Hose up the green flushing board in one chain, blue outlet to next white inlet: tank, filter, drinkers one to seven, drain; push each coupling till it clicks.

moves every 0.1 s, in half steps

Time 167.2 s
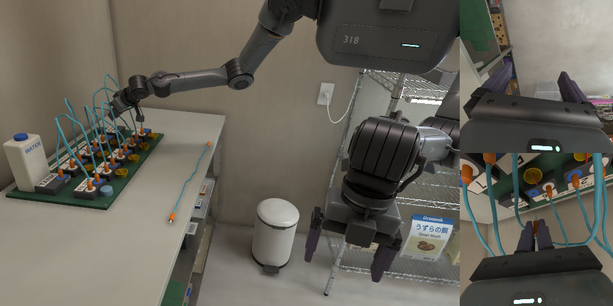C528 R384612518435568534457504410012e509558514 L550593332500600500595500469094e616559389

R462578521e448492475
R463574522
R471560517
R483542511
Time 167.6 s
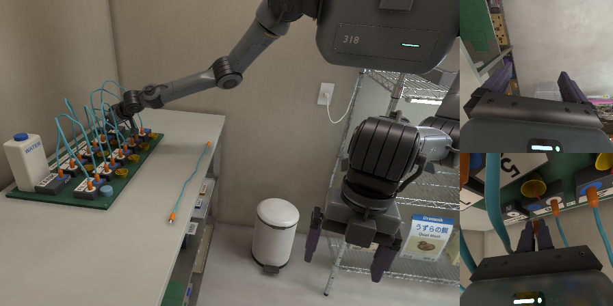C528 R376626521435568534457503410012e498557508 L550593332500600500595500469094e616559389

R491524506
R496514504
hold
hold
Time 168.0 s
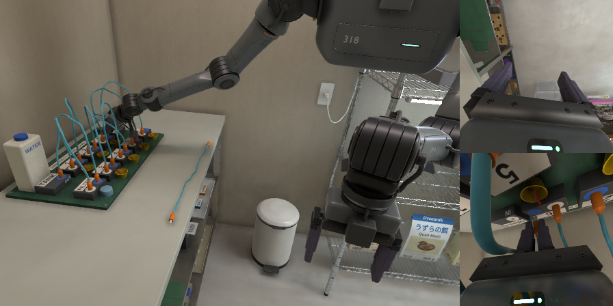C528 R375628522435568534457503410012e495556505 L550593332500600500595500469094e616559389

hold
hold
hold
R501506501
R501512501500500503500
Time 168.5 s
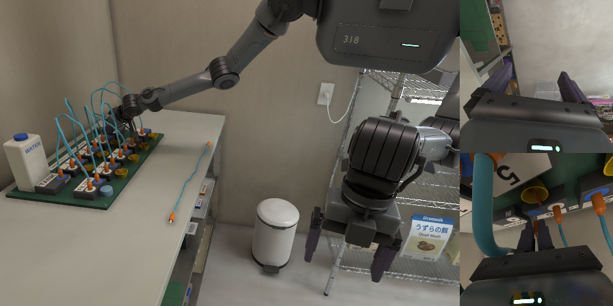C528 R376629522435568534457503410012e495557505 L550593332500600500595500469094e616559389

R504518501
R507522502499500499500
R510524499499500496500
R517532500502500493500
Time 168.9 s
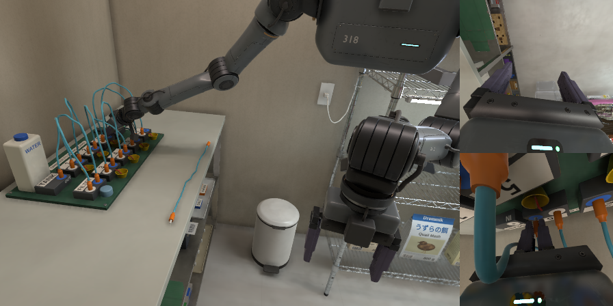C528 R376632522434567534457503410012e495557504 L550592332500600500595500469094e616559389

R521538502500500492500
R525542503499500490500
R528546503
R532548505499500487500
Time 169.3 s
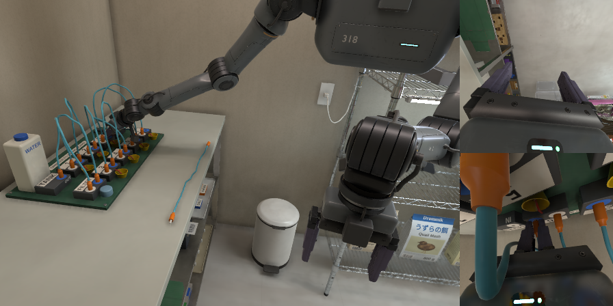C528 R376633522433566534457503410012e495558503 L549593332500600500595500469094e616559389

R532548505
hold
hold
hold
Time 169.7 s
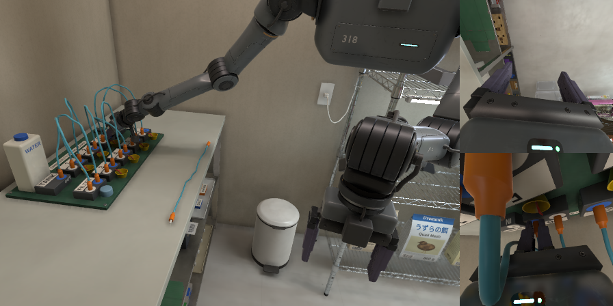C528 R376633522433567533458503410012e495558503 L549593332500600500595500469094e616559389

hold
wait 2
R517522503499500493500
R504504501500500497510
R500500500501500499509
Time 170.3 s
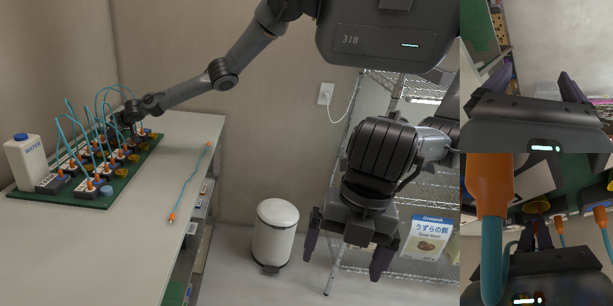C528 R376633522433567533458503409012e494557503 L550593332500600500595500469094e616559389

hold
hold
hold
hold
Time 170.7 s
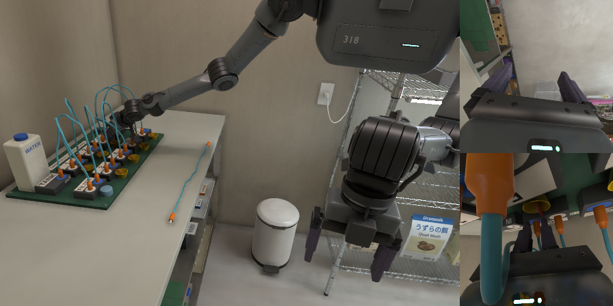C528 R376633522434567533458503409021e494557503 L550592332500600500595500469094e616559389

R504498499
R520480489
R540462481
R560444473e577510551
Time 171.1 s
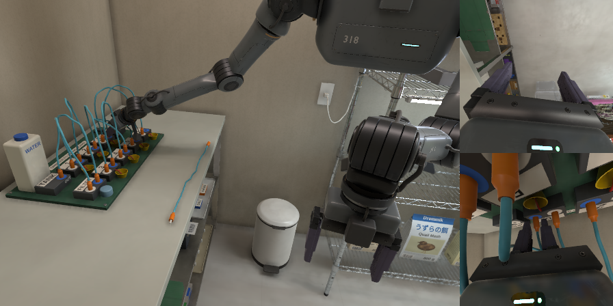C528 R379630520434567534458504409021e501559507 L550592332500600500595500469094e616559389

R570432466e583504551
R573428466e581500544
R577434467501496496500e576498538
R591456482509480483500e580494537
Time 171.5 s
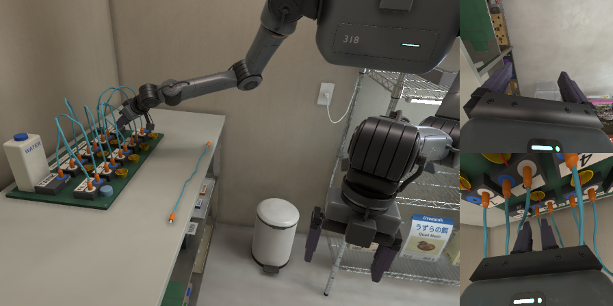C528 R396614512434568533459505409021e518559517 L550592332500600500595500469094e616559389

R603480500515464469500e583492531
R606504517519452459500
R600518525523446455500
R600526528523446452500
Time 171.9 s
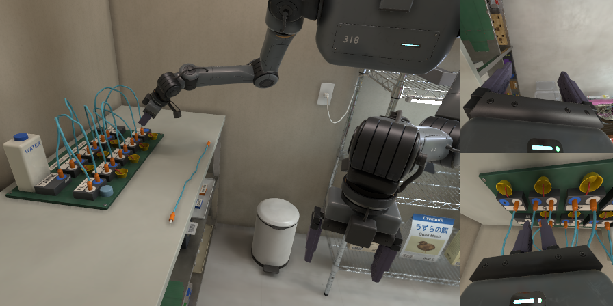C528 R419613515445580524495525403021e534557523 L550592332500600500595500469094e616559389

R603528531523444452500e518476527
R606528534523444452500e509466535
R608526537525446451500e504462535
R613528536523446449500
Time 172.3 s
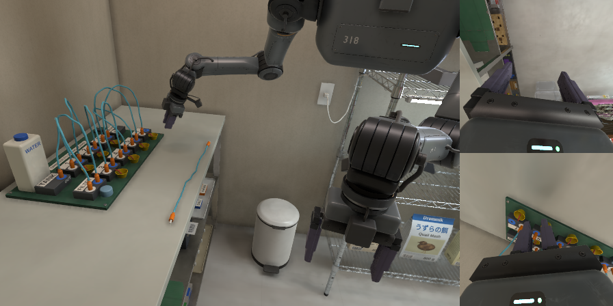C528 R442618522467592522544535417021e538550530 L550593332500600500595500469094e616559389

R614528537523444449500
R618528541522444451500
R618528541522446451500
R611534540523446452500
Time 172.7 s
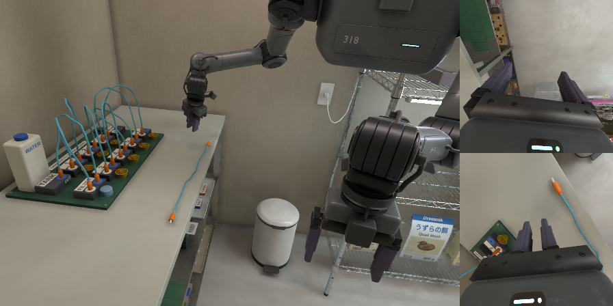C528 R464623530488595528579526445021e541541537 L550593332500600500595500469094e616559389

R596540535523448452500
R562544524518460463500
R525542512512472475500
R510530504507484485500
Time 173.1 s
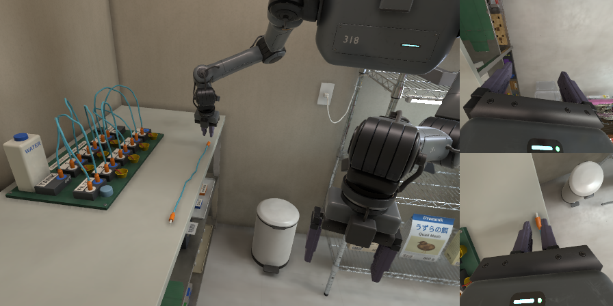C528 R481633536505591542598503481021e537538539 L550593332500600500595500469094e616559389

R503516500504492493500
hold
R500502500
hold
hold
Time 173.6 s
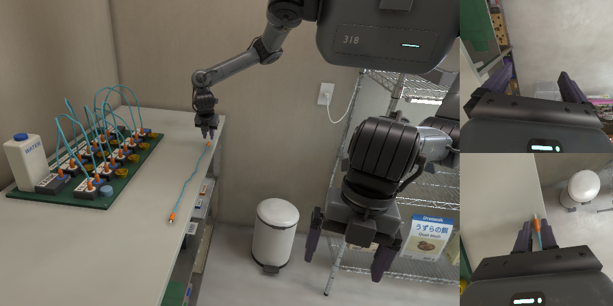C528 R481635536507590544599500484021e535539539 L550593332500600500595500469094e616559389

R500512500506500497500
R499522501513500496500
R497526500514498497500
R499528501513498499500
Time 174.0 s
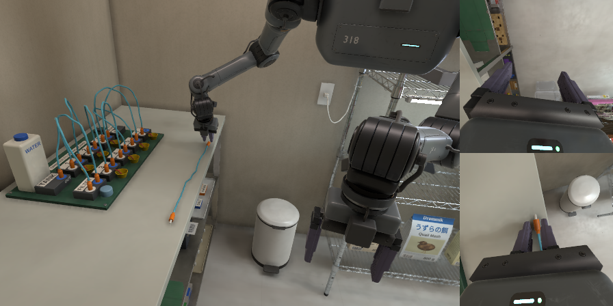C528 R481639536508586550599500485021e531542536 L550592332500600500595500469094e616559389

R500526503510500499500
R499522501
hold
R501504501
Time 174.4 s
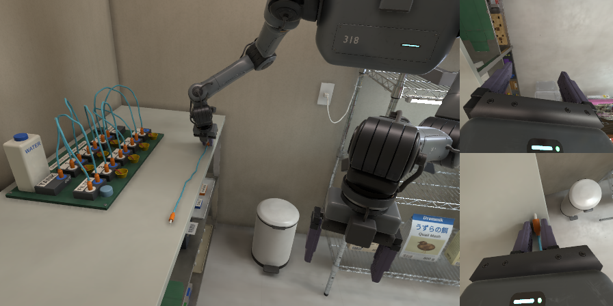C528 R481643537509584554599500485021e529544535 L550592332500600500595500469094e616559389

hold
R500500500500500500479
hold
hold
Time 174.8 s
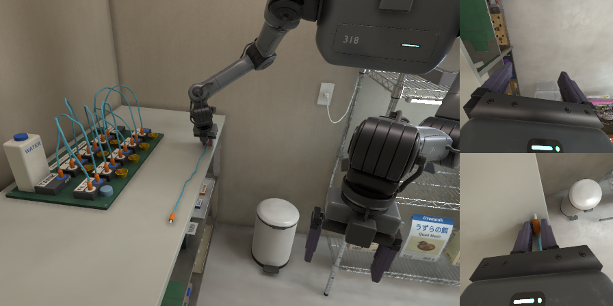C528 R481644537508584554599500485021e529544535 L550593332500600500595500469094e616559389

hold
hold
hold
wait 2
R497474497494508508500
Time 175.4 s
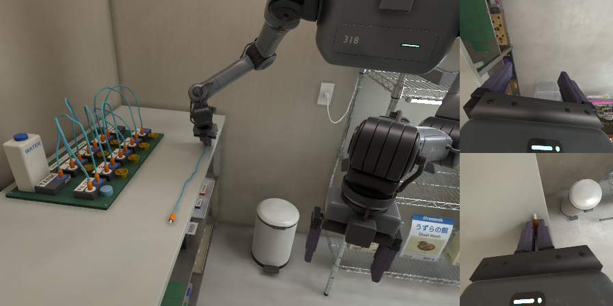C528 R481643537508584553599500484012e529544535 L550593332500600500595500469094e616559389

R489448497488516520500e547488511
R469444500483530534500e559488509
R446452499477540545500e569508491
R431464500475544549500e573532471
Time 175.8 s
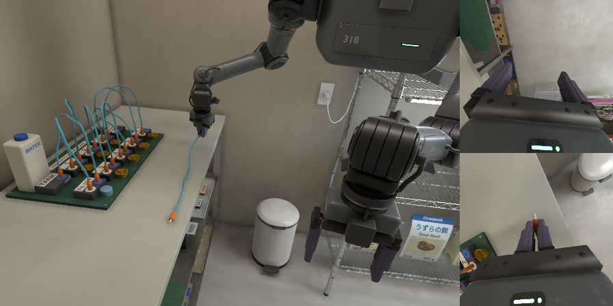C528 R474633536498591542591519463012e541543536 L550593332500600500595500469094e616559389

R425476500474546551500e557532470
R421482502472546552500
R417482503474546553500
R417482503474548553500
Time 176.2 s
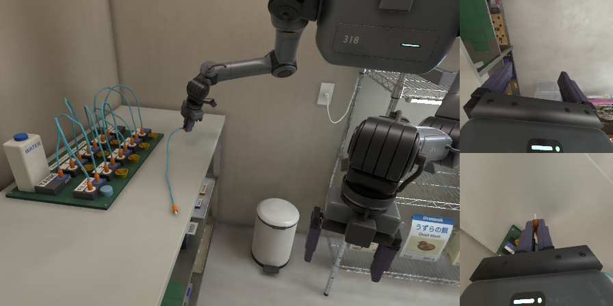C528 R455627537471592527555538426012e551549530 L550593332500600500595500469094e616559389

R419480503474548553500
R418480504474546553500
R419480506474546553500
R419478506474546553500
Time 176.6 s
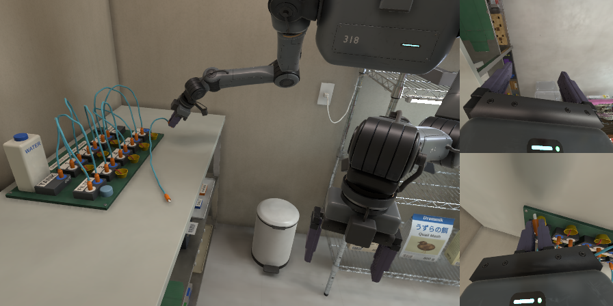C528 R437623538446581524510534406012e553556522 L550593332500600500595500469094e616559389

R418480507474546553500e486538457
R416490512474548551500e470540457
R413500517475546549500
R416518520480538542500
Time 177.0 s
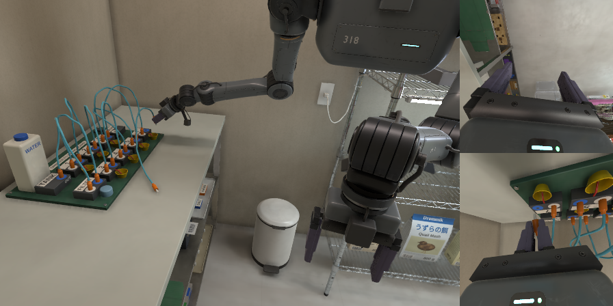C528 R419622542428562532468511406012e547565513 L550593332500600500595500469094e616559389

R429530522484528532500
R450530518491518520500
R472522511496508510500
R484514504
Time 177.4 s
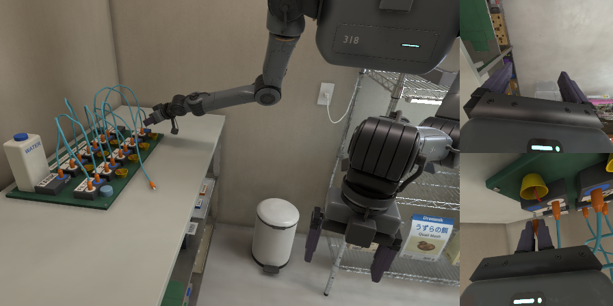C528 R410627545425555536457500410012e536569506 L550592332500600500595500469094e616559389

R491508503499502501500
hold
hold
hold
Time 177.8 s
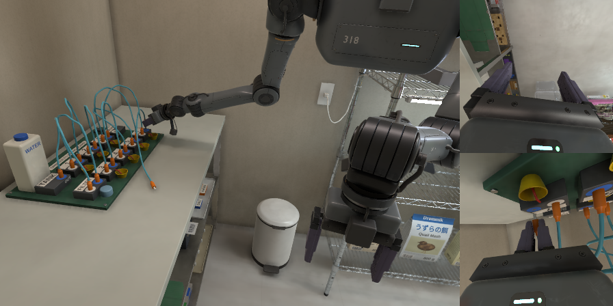C528 R409628545425555537456500410012e534569506 L550593332500600500595500469094e616559389

hold
hold
hold
R500508500
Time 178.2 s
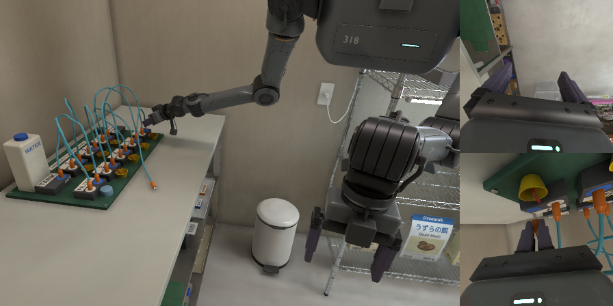C528 R409628545425555536456500410012e534569506 L550593332500600500595500469094e616559389

R501514499499500501500
R503518497497500500500
R507524499499500496500
R509526497
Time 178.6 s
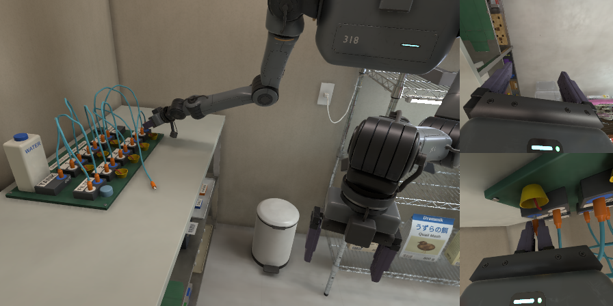C528 R409631545424555536456499410012e533569505 L550592332500600500595500469094e616559389

R514536495499500493500
R518540493497500491500
R523546492495500489500
R526552492495500486500
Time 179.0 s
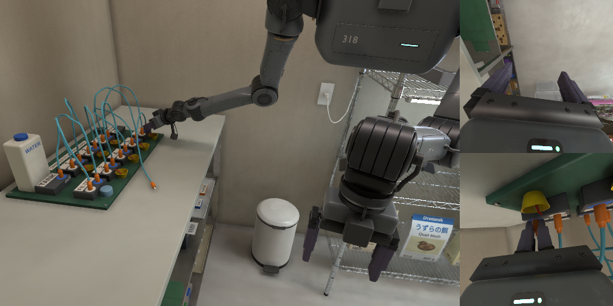C528 R409633545424554536457499410012e533570504 L550593333500600500595500469094e616559389

R526550492
R527550490
hold
hold
hold
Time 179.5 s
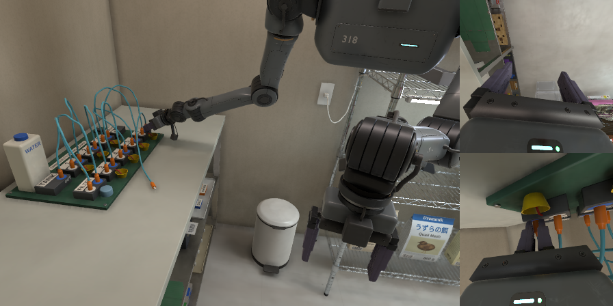C528 R409633545424554536457500410012e534570504 L549593333500600500595500469094e616559389

R513526496497500491500
R501506499499500499510
R500502500500500500509
R500500500
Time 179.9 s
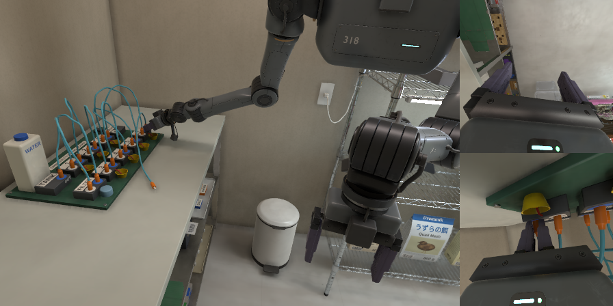C528 R409633545424553537457500410012e533570504 L550593332500600500595500469094e616559389

hold
hold
hold
R503498497
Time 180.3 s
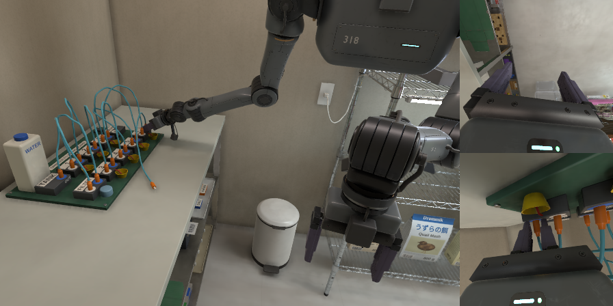C528 R409633545424554536457500410021e533570504 L550592332500600500595500469094e616559389

R523486486499500499500
R544474468494502494500
R556476434480508483500
R552482402467514468500
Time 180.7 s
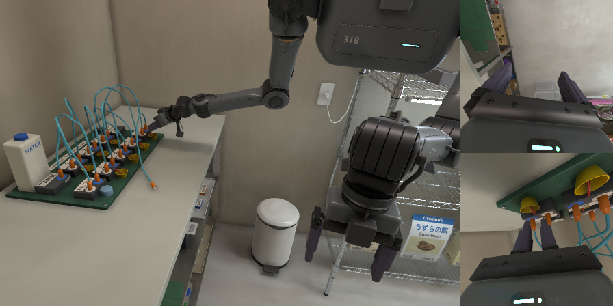C528 R419628534431565533453495412021e543571502 L551593332500600500595500469094e616559389

R540494380454520458500
R533504370448522453500
R530504365447522448500
R532504360447522448500
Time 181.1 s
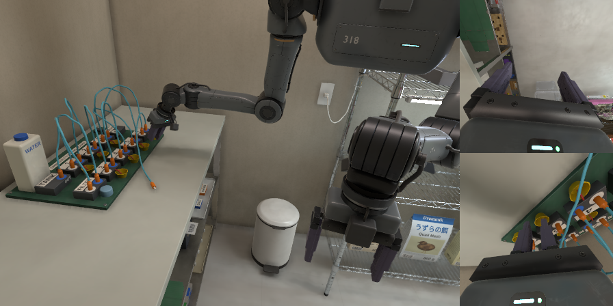C528 R427628506463592512435484426021e536577484 L550593332500600500595500469094e616559389

R530502356447524448500
R532502352447522448500
R530498351448520450500
R532496352450520451500
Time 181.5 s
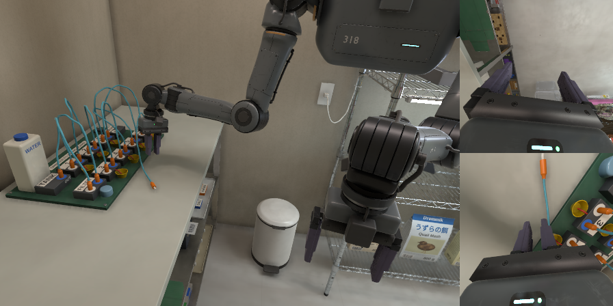C528 R434628475499597477418486444021e518576453 L550592332500600500595500469094e616559389

R529502358450522451500
R526512372451520453500
R517524417461516463500
R509532461472512474500
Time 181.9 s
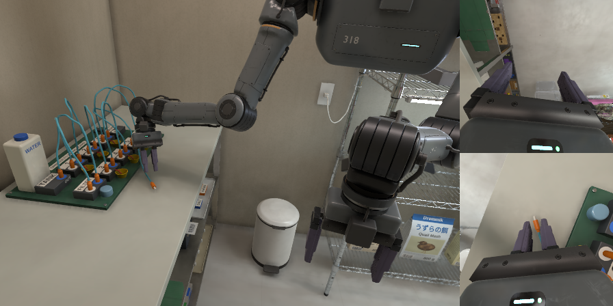C528 R439632452522581446409497459021e506569442 L550592332500600500595500469094e616559389

R504526487485506484500
R500514494493502493500
R500506497497502497500
hold
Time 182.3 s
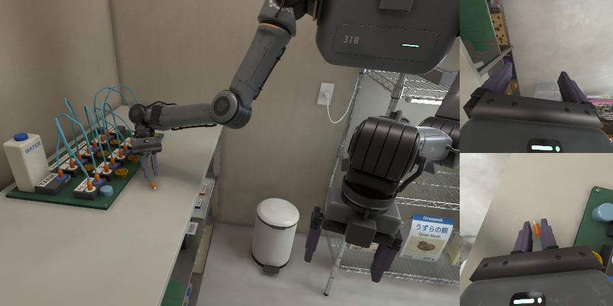C528 R439635450525577441408500461021e503568444 L550592332500600500595500469094e616559389

hold
hold
R501520501
R503538503
R504540504
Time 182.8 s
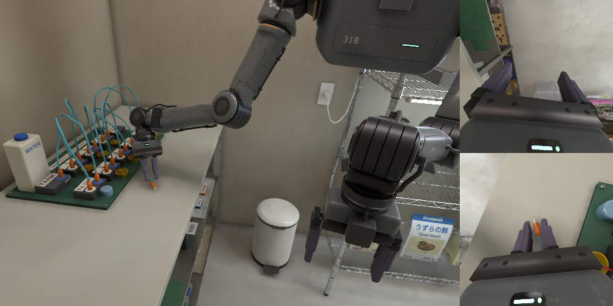C528 R440638451525577441408500461021e503569446 L550592332500600500595500469094e616559389

R500532503500502500500
R499518501
hold
hold
R501500499500500500479
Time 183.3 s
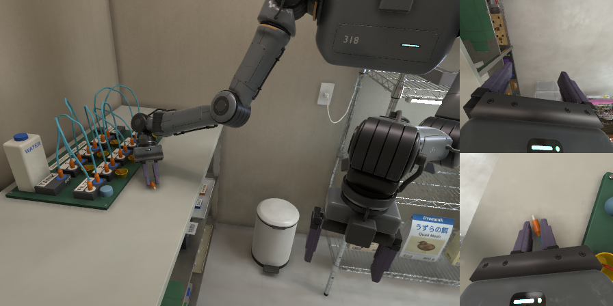C528 R440643451525577441408500462021e502569448 L550593332500600500595500469094e616559389

hold
hold
hold
hold
hold
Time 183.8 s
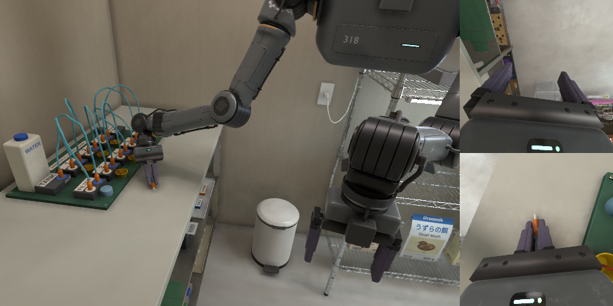C528 R440643451525577441408500462012e502569448 L550593332500600500595500469094e616559389

hold
hold
hold
R497472506506496509500
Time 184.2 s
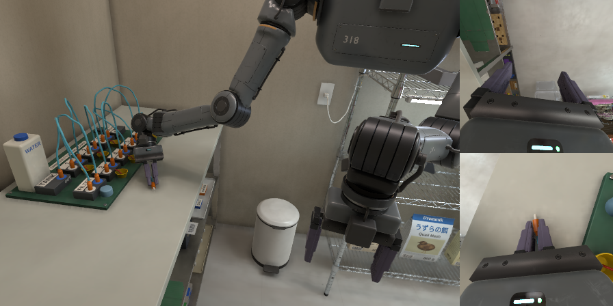C528 R440643451525577441408500462012e502569448 L550593332500600500595500469094e616559389

R496446515514492520500
R492436541522488531500
R489436575528486540500
R484442604532484544500
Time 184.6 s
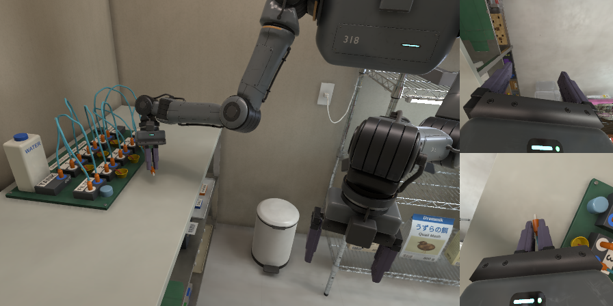C528 R438632458513587453411489455012e510571442 L550592332500600500595500469094e616559389

R483450620535482547500
R483454626535482550500
R481454624535482550500
R476450624537482550500
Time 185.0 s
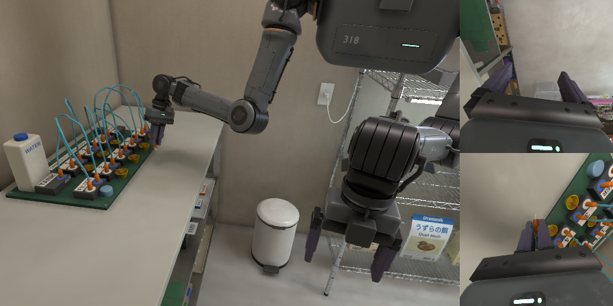C528 R434619487479596479428470437012e516573445 L550593332500600500595500469094e616559389

R469448623539480549500
R456450621543476547500e499508545
R445452615547472546500
R429458605550468543500
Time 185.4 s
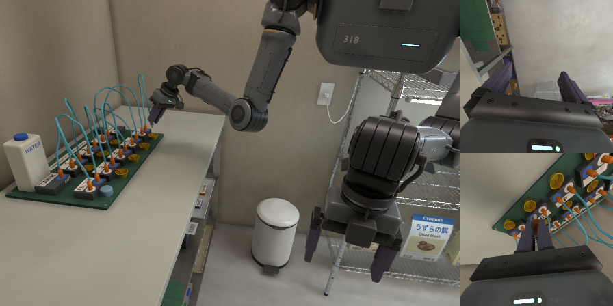C528 R426610510451587499450471419012e517575455 L550592332500600500595500469094e616559389

R412466591552466539500
R403486575548470532500
R404506559539476523500
R416530540525486515500
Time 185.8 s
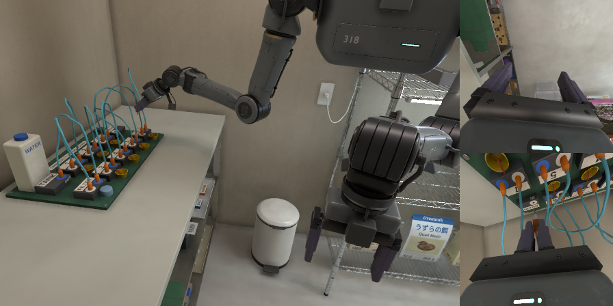C528 R404605531427567514479497402012e521576479 L550593332500600500595500469094e616559389

R426548524513494507500
R432560516
R435564513500500500500
R438566513
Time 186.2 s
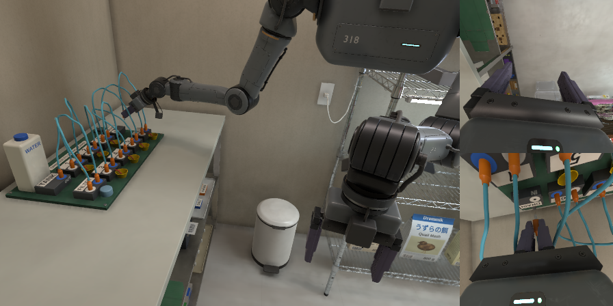C528 R389616535424563515482502402012e510572488 L550593332500600500595500469094e616559389

R440564513
R453550509
R470534504
R484524501
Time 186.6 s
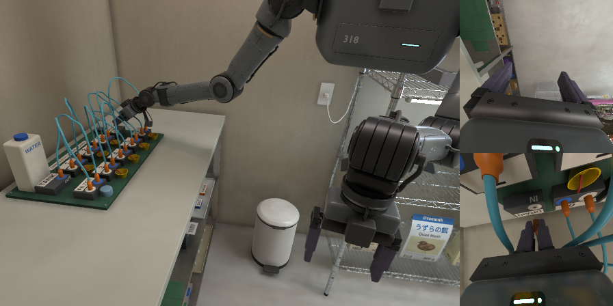C528 R378626538424563515482502402012e498564493 L550592332500600500595500469094e616559389

R492514500
R496506501
hold
hold
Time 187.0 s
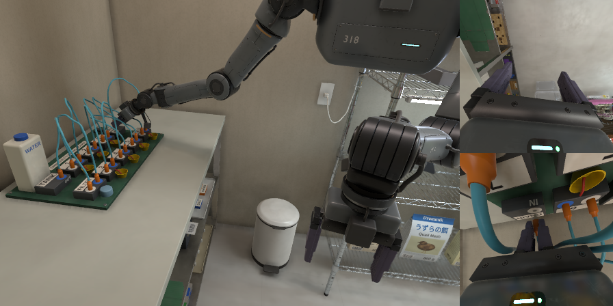C528 R377628538424564515482502402012e495563493 L550593332500600500595500469094e616559389

hold
hold
hold
R500506500
R501512499
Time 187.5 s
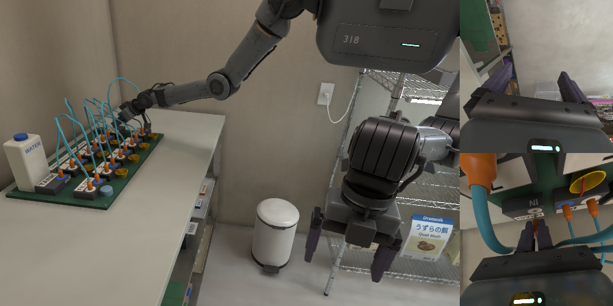C528 R377628538425564515482502402012e495562493 L550593332500600500595500469094e616559389

R504518499500500497500
R507524499
R510528496499500496500
R517538495497500494500
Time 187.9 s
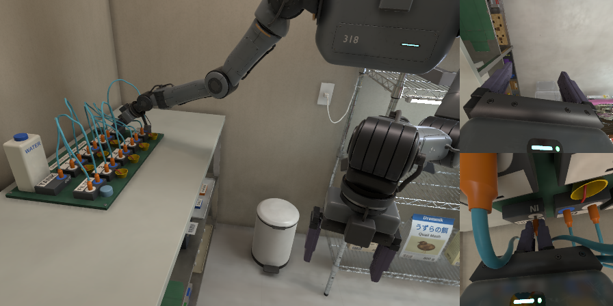C528 R377631538425565515482502402012e494562494 L550592332500600500595500469094e616559389

R523544492
R527550490497500491500
R530554491496500487500
R533556491
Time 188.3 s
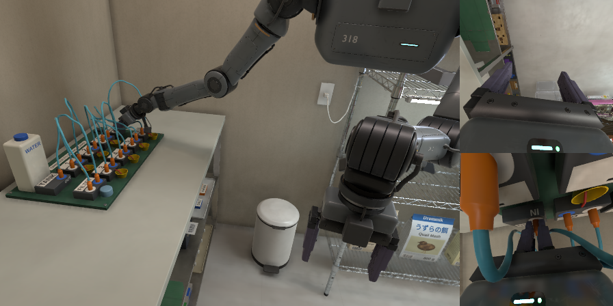C528 R377633538425564515482501402012e494561494 L549593333500600500595500469094e616559389

R533552491496502487500
hold
hold
R517528495499500493500
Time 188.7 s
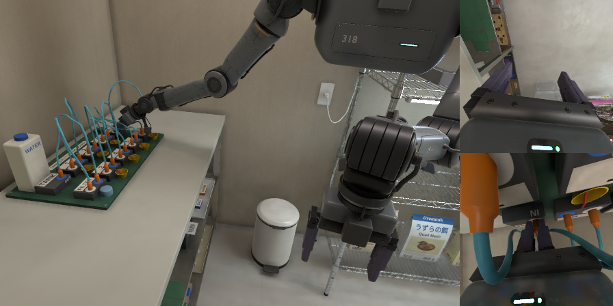C528 R377633538424564515482501402012e494562494 L549593333500600500595500469094e616559389

R503506497500500497510
R501502499500500500509
R500500500
hold
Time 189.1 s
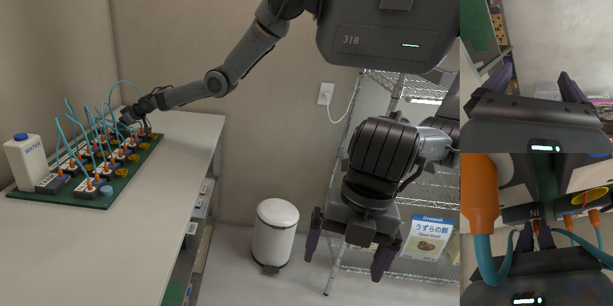C528 R377633538424564515482501402022e493561495 L550593332500600500595500469094e616559389

R504498499e502504490
R520484495e530526479
R541470491
R561456488
